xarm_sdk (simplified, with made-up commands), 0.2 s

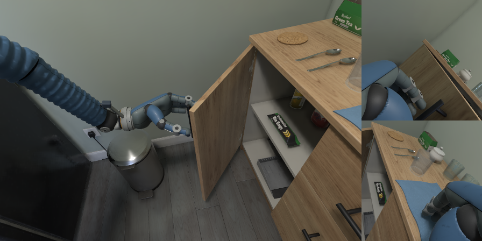R 682 -299 836, 0 0 -100, 100 0 0, 154, tips 26 -17 196, 37 167 199, 7 168 200, -22 168 194. L 753 191 675, 10 -98 -17, -100 -10 0, 72, tips 26 -25 198, 37 -124 200, 7 -122 200, -22 -124 194. Camera 418 -94 1144, 49 49 -72, 59 -79 -14
right.set_servo_cartesian([681.7, -299.4, 835.9, -179.9, 0.1, 90.0])
right.set_gripper_position(850)
right.move_thumb(26.3, -17.3, 196.4)
right.move_index(37.1, 167.0, 198.5)
right.move_middle(7.0, 167.8, 199.6)
right.move_ring(-22.1, 168.4, 193.7)
left.set_servo_cartesian([752.7, 191.5, 675.4, 179.3, -80.4, -83.7])
left.set_gripper_position(398)
left.move_thumb(26.4, -25.1, 197.8)
left.move_index(36.7, -123.6, 200.3)
left.move_middle(7.1, -122.4, 199.9)
left.move_ring(-22.3, -124.0, 193.5)

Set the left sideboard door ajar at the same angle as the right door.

right.set_servo_cartesian([681.7, -299.3, 835.9, -179.9, 0.0, 90.0])
left.set_servo_cartesian([753.5, 191.7, 675.3, 179.3, -80.4, -83.7])
left.set_gripper_position(392)
left.move_thumb(26.4, -26.0, 197.7)
left.move_index(36.7, -122.7, 199.3)
left.move_middle(7.2, -122.6, 199.9)
left.move_ring(-22.4, -124.4, 193.3)
